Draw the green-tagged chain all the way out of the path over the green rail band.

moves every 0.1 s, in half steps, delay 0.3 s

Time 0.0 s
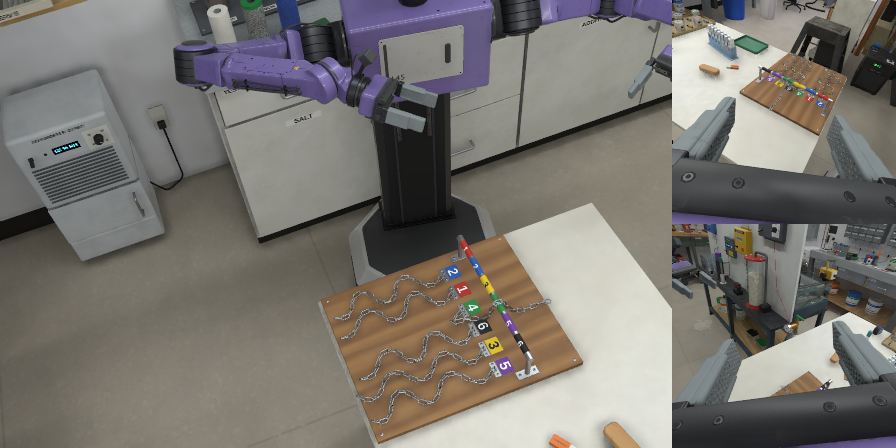C551 R513770526591518464470471409094e388771584 L632806552433535435431501572094e635815660

hold
R501510497502502504500
R506524493503502507500
R514550486506506515500
R521576477509508522495
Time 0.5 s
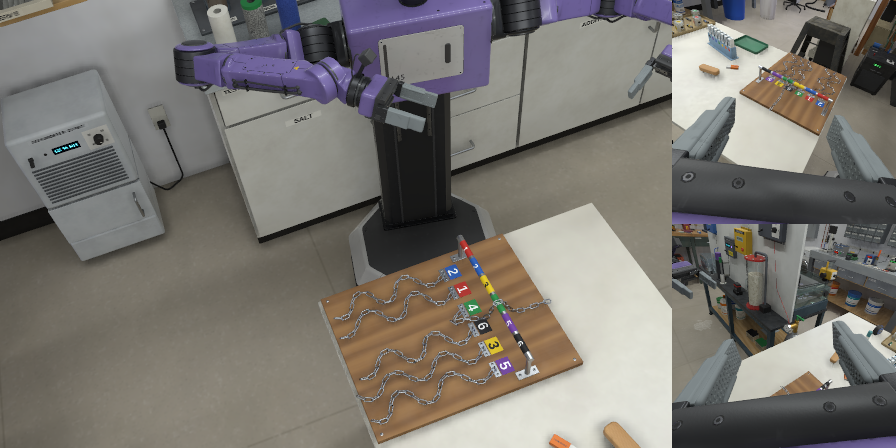C551 R513770526591518464470471409094e388771584 L632806552433535435431501572094e635815660

R530602466511512528500
R537618457515514531494
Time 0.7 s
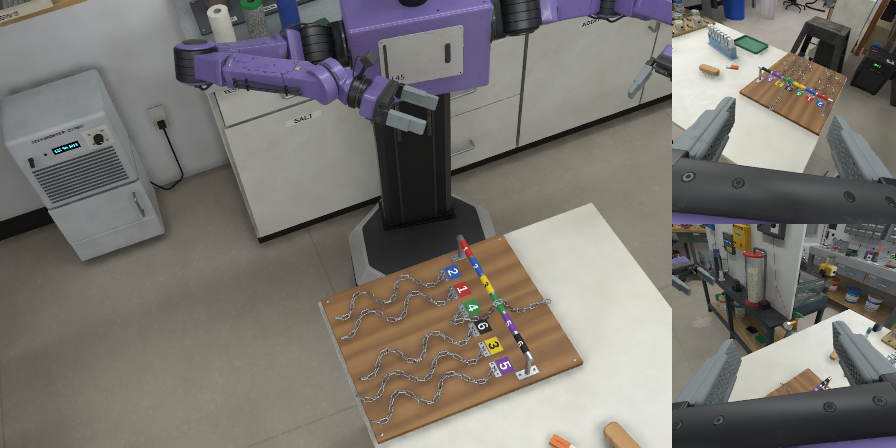C551 R513773526591521463470471409094e389770584 L632806552433535435431501572094e635815660

R541626453518514529500e593406454
R546626449520516529494e599432436
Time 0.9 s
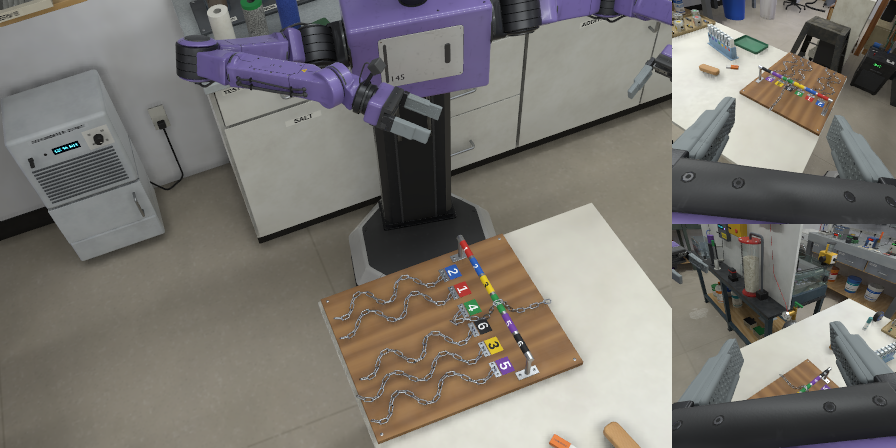C551 R515779524588528462469472409089e391767583 L632806552433535435431501572094e635815660

R551626449521514526500
R555624450522514521494
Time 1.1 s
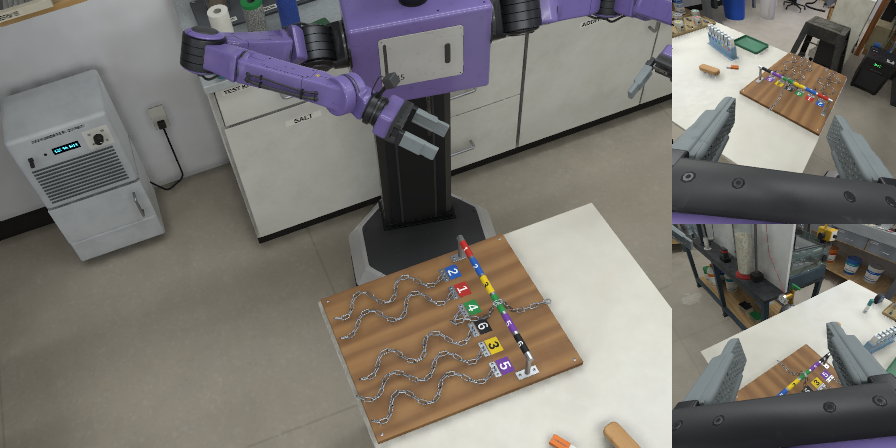C551 R519789520584537460468473409083e396760580 L632806552433535435431501572094e635815660

R558620451520514518500
R563618453519514516493
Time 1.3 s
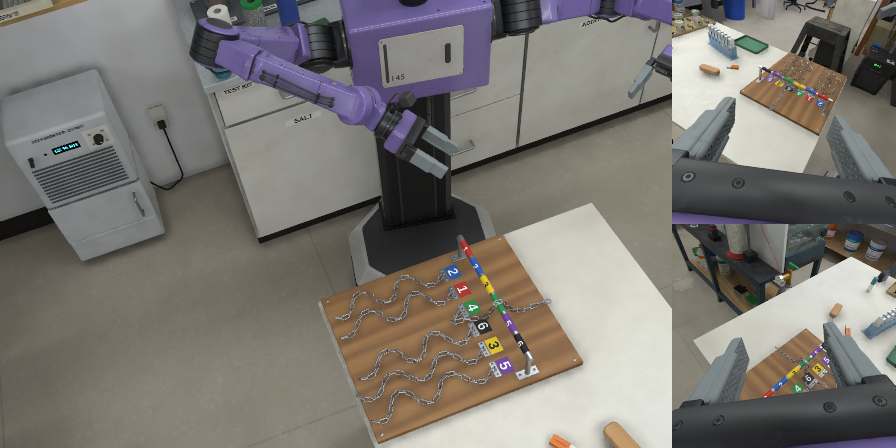C551 R523800516579546459467475409077e404753575 L632806552433535435431501572094e635814660

R566614454519512514500
R569614457520512511494
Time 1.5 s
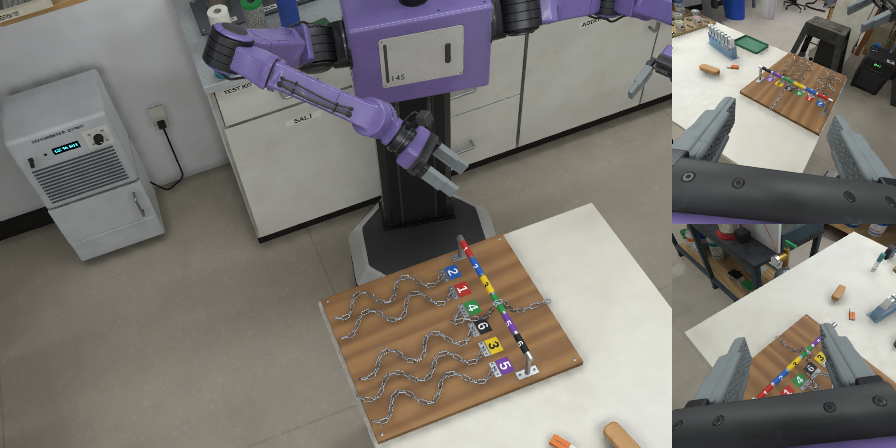C551 R527810512574553459465479409071e413751568 L632806552433535435431501572094e635815660

R572614458518510508500
R573614462517510506496
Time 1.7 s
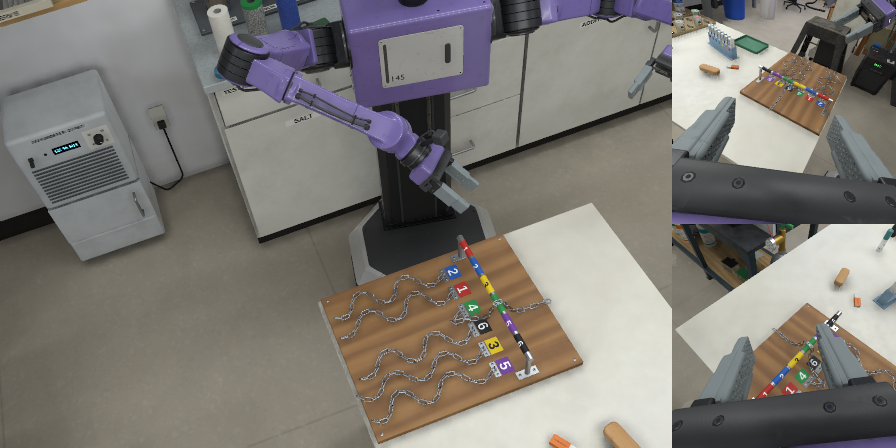C551 R532820508570559459462482409064e421753561 L632806552433535435431501572094e635815660

R573612462516510507500
R574612464516510507497
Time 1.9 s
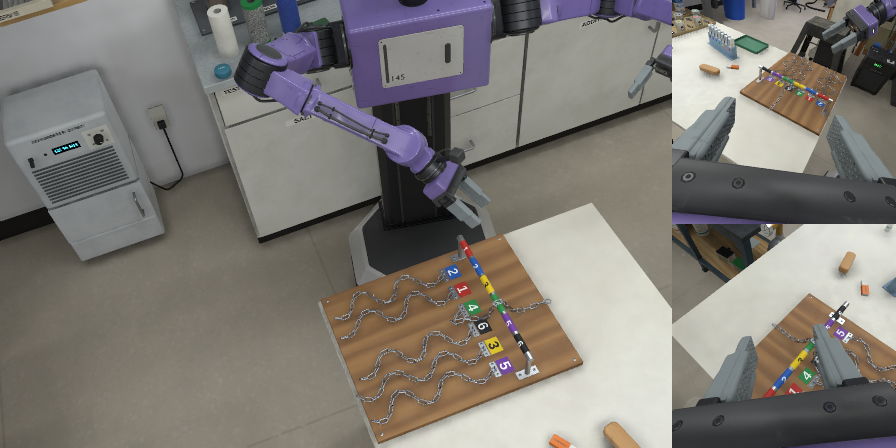C551 R538830504566564460460486410058e429756555 L632806552433535435431501572094e635814660

R574612464515508505500
R575614466512508504500
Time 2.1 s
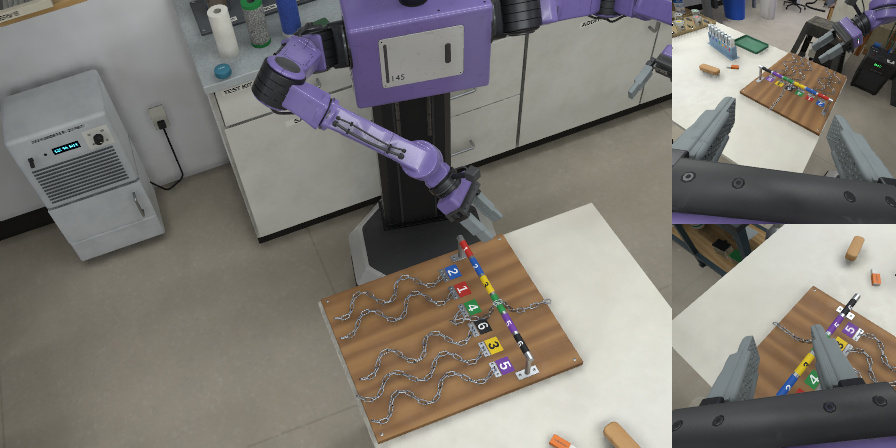C551 R544839501564567462458489410054e438761549 L632806552433535435431501572094e635815660

R570614465512508502500
R568612466509508501500
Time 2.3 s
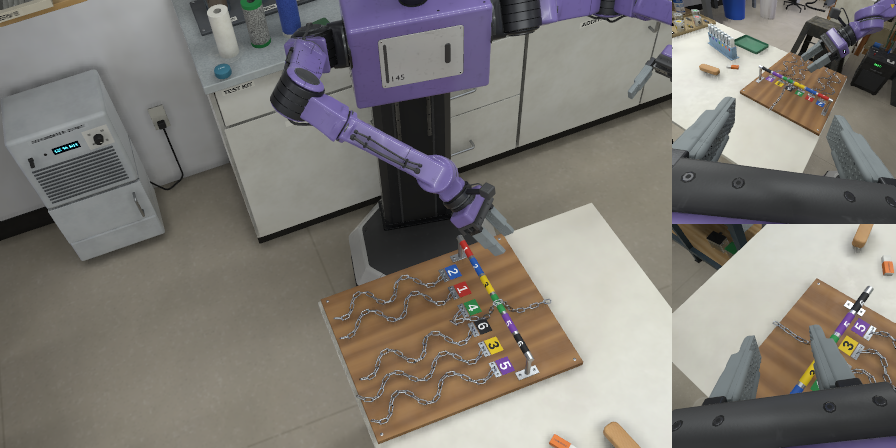C551 R550849498561570464456492411051e447767546 L632806552433535435431501572094e635814660

R561604469509508501500
R552592473506506500500
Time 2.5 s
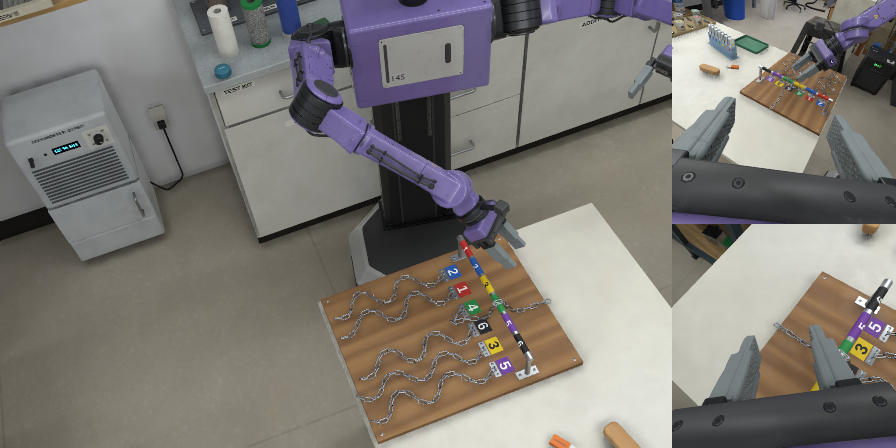C551 R557858495560572465454495411051e455774543 L632806552433535435431501572094e635814660

R540572477
R528554484502504499500
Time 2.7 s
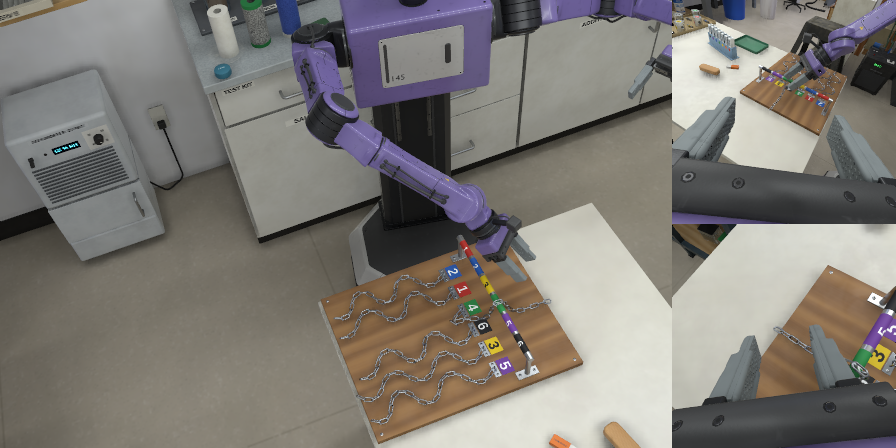C551 R562867493559574466452498412051e463782542 L632806552433535435431501572094e635814660

R517534489
hold
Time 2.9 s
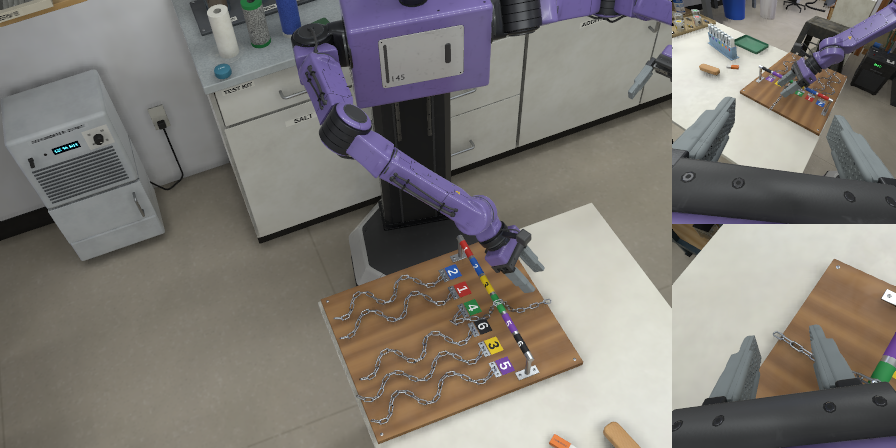C551 R567875491558574467451499413051e468792543 L632806552433535435431501572094e635814660

hold
hold
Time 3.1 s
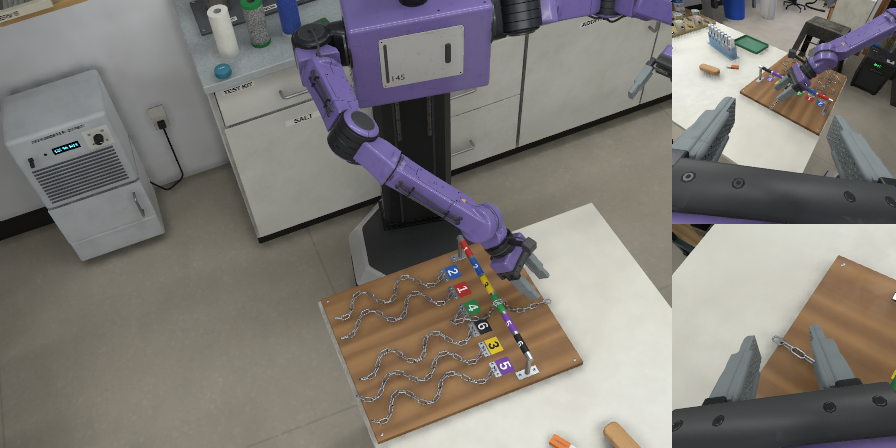C551 R569880489558575467450500413051e472798544 L632806552433535435431501572094e635814660

hold
R503508497
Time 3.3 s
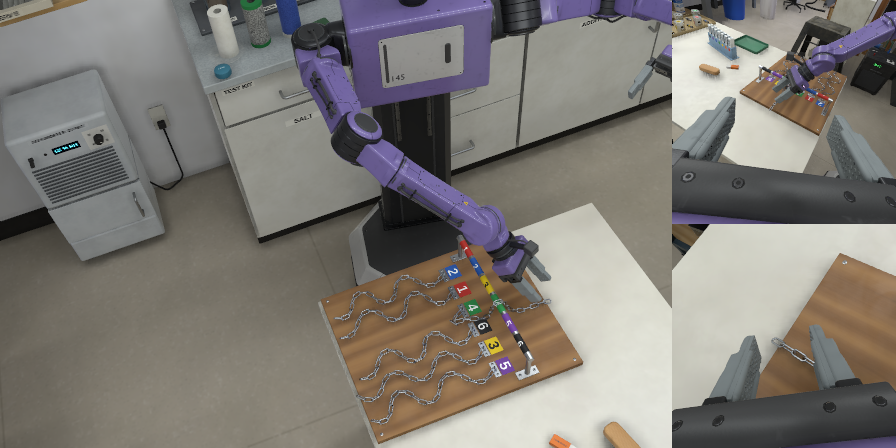C551 R570881489557575466450500414051e474801545 L632806552433535435431501572094e635814660

R505518496501502502500
R508532493503504501500
R508542493503506503500
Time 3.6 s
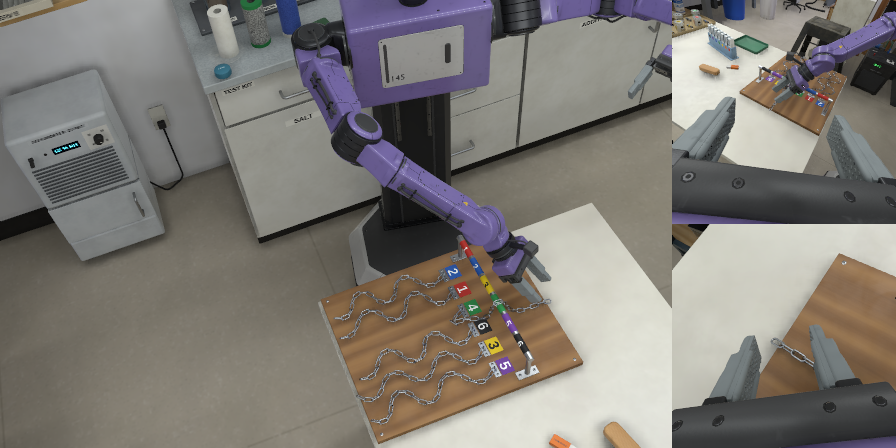C551 R570881489557575466450500414051e474801545 L632806552433535435431501572094e635814660

R505546491502506504500
R504542494
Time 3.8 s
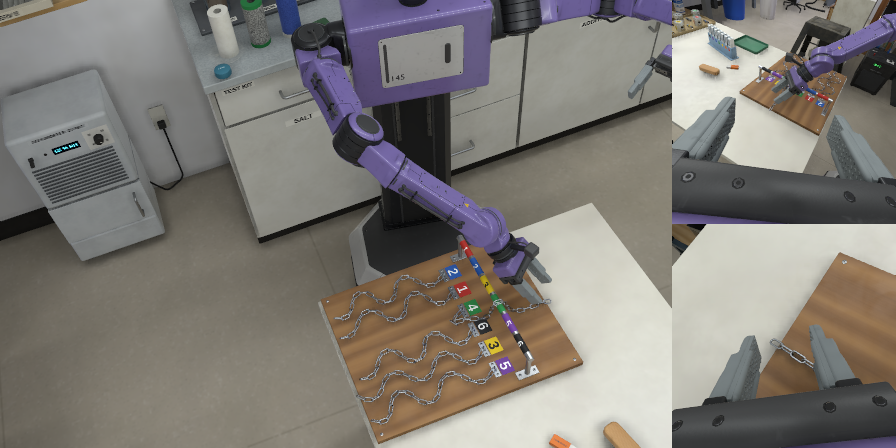C551 R570882488557575466449500414051e474802545 L632806552433535435431501572094e635814660

R503536497501504502500
R502528499
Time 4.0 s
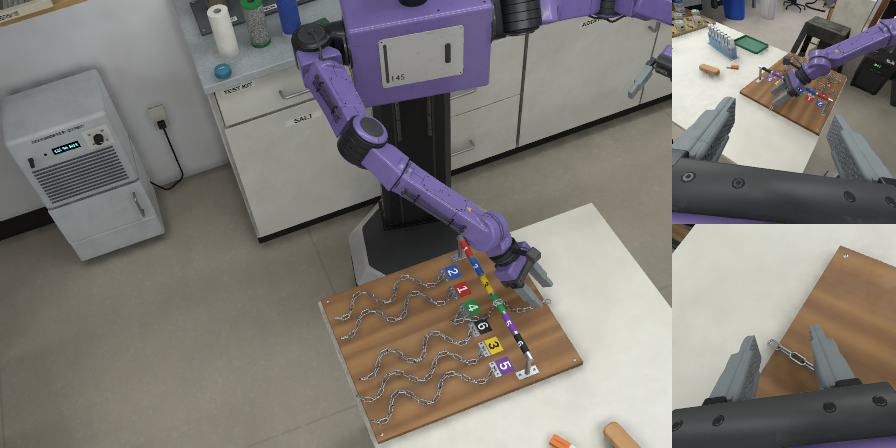C551 R571886488556576466448500415051e476805546 L632806552433535435431501572094e635814660

R499522498
R499514498
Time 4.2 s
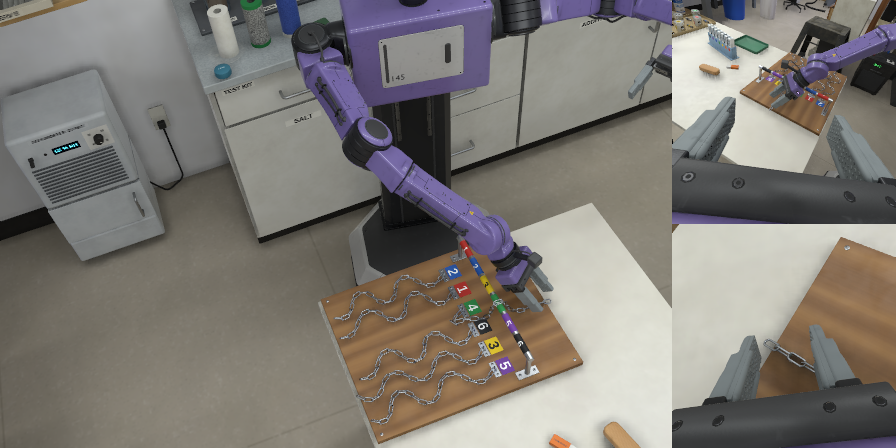C551 R571890487555576465447500415051e479809548 L632806552433535435431501572094e635814660

hold
hold
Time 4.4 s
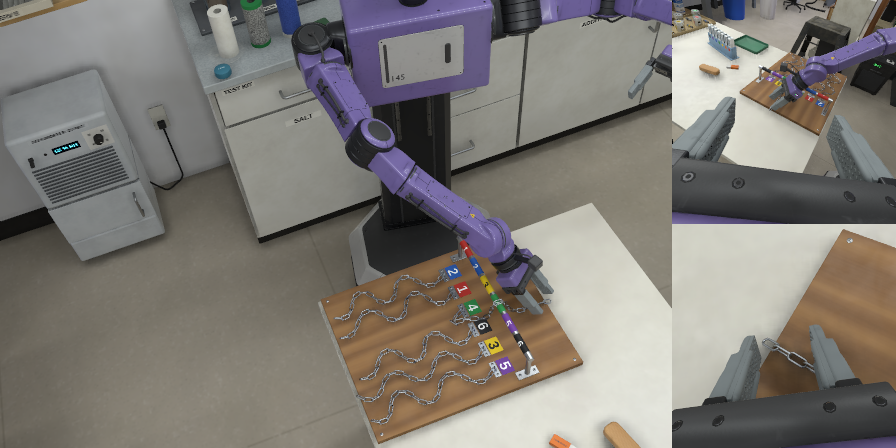C551 R572892487554577465446500416051e480811549 L632806552433535435431501572094e635814660

R500500500
R500500500500500500460
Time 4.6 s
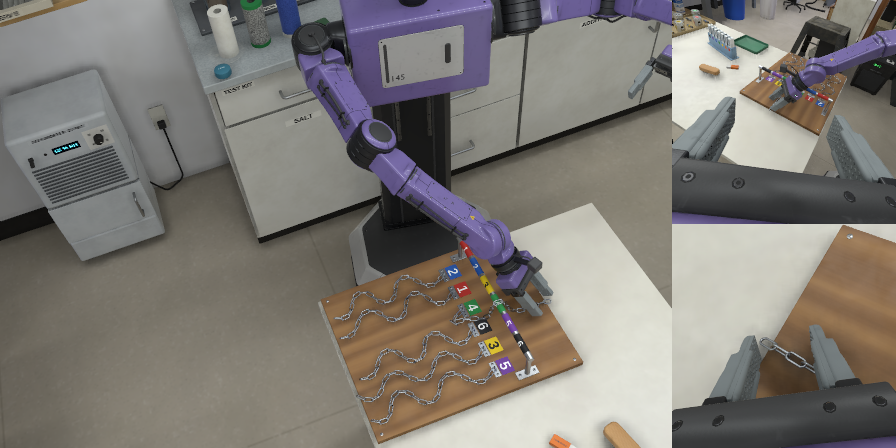C551 R571893487554577465446500416051e481813550 L632806552433535435431501572094e635814660

R500500500500500500460
R500500500500500500463
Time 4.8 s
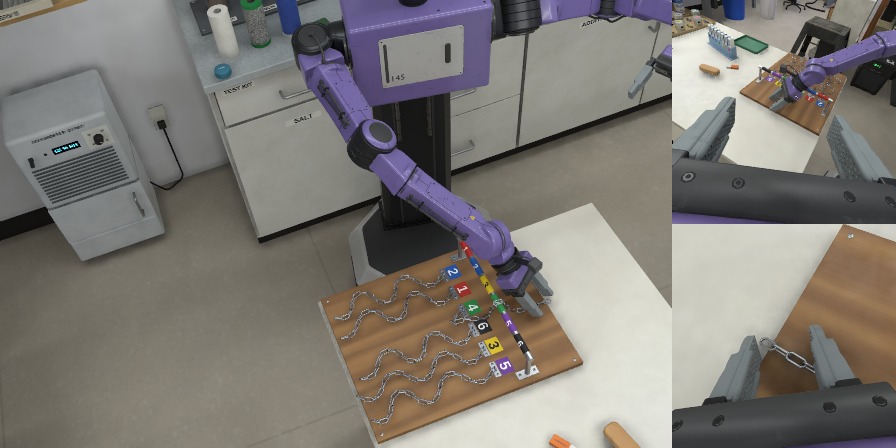C551 R572893487554576465446500416051e481813550 L632806552433535435431501572094e635814660

hold
hold
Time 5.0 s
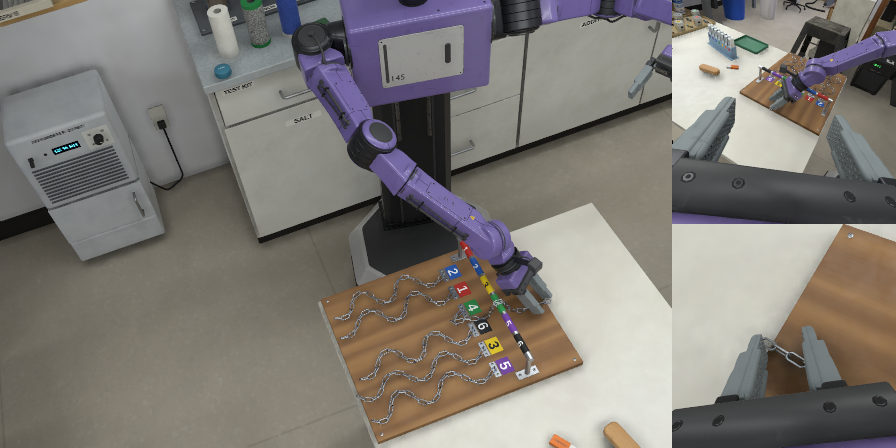C551 R572894487554576465446500416022e481813550 L632806552433535435431501572094e635814660

hold
R500498500
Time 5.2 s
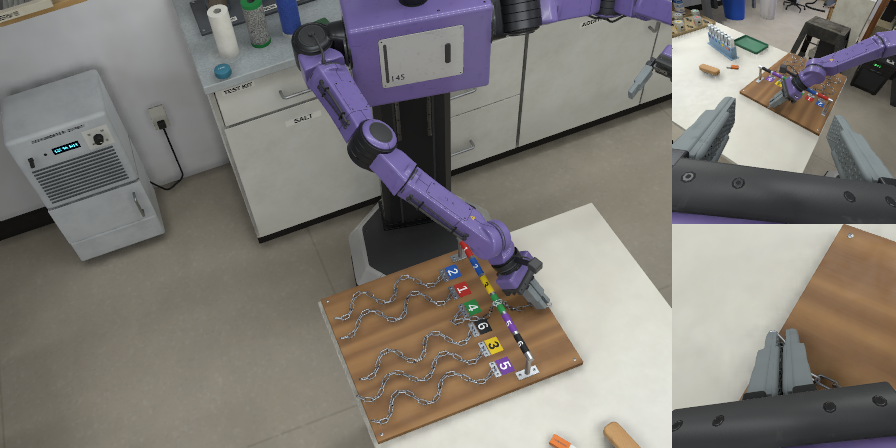C551 R572894487554577465446500416007e481813550 L632806552433535435431501572094e635814660

R498490501
R497478499
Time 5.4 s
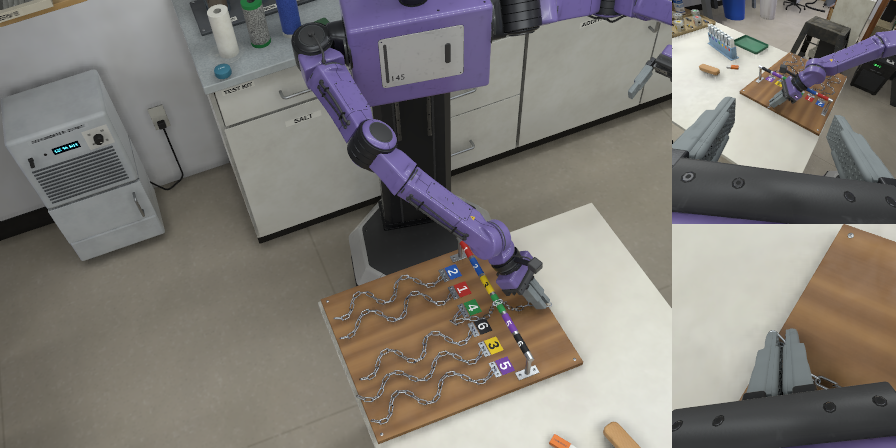C551 R572894487554576465446500416007e481813550 L632806552433535435431501572094e635814660

R496458500
R493440499
R488426496
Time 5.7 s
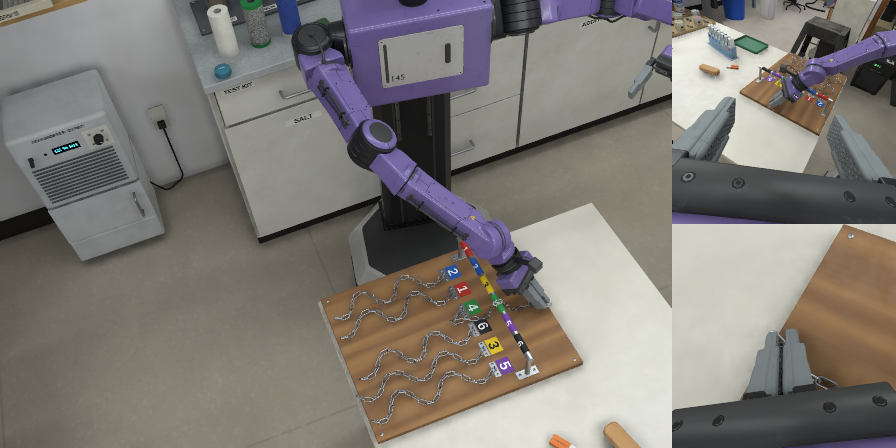C551 R572893487554577465446500416007e481813550 L632806552433535435431501572094e635815660

R483426496
R483438496
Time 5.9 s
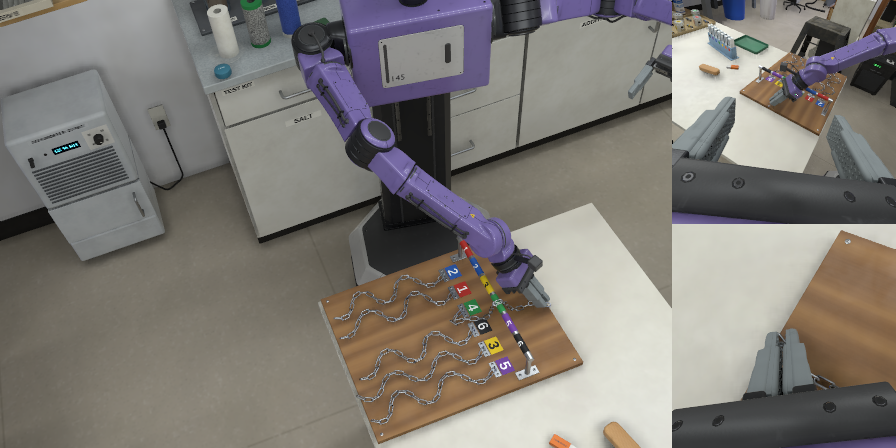C551 R571891487554576465446500416007e480811549 L632806552433535435431501572094e635815660

R486456497e480462489
R490476497e491474495
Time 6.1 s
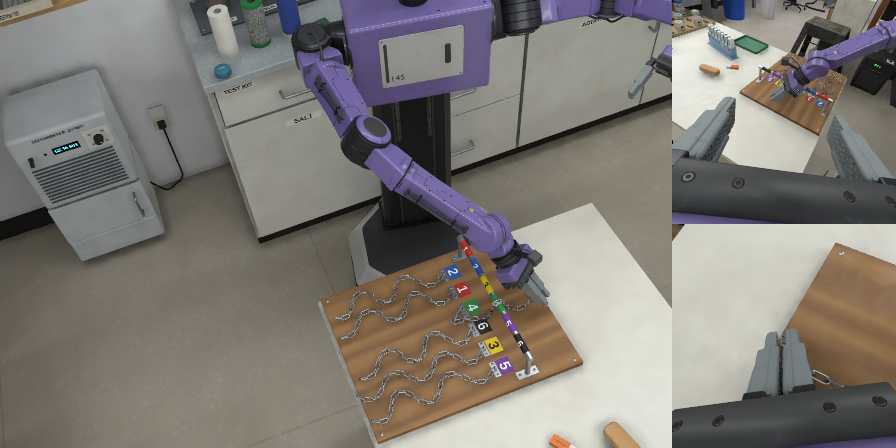C551 R571885487554576465446500416007e478805547 L632806552433535435431501572094e635815660

hold
hold
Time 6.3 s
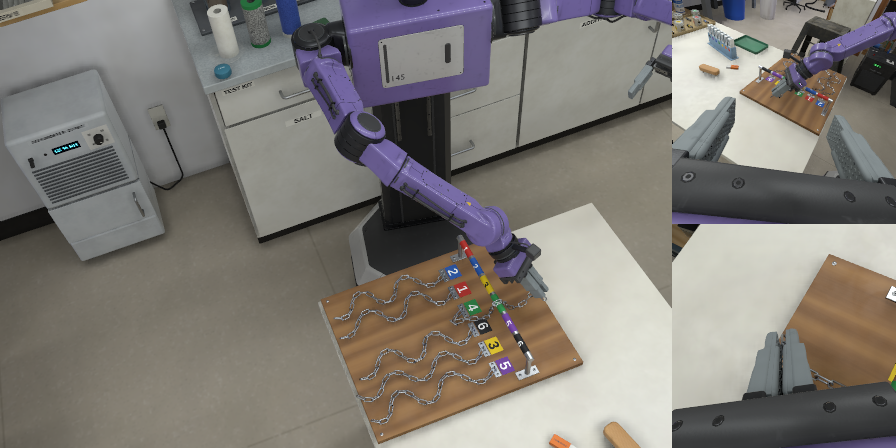C551 R569879486554576465446500416007e475800545 L632806552433535435431501572094e635815660

R500500500
hold
